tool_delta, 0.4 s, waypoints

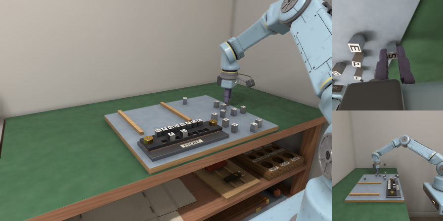R 247 317 912, 0 100 0, 54 0 84, 15. Camera 363, 0 37 93, 100 0 0

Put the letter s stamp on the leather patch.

R500499490500500501494
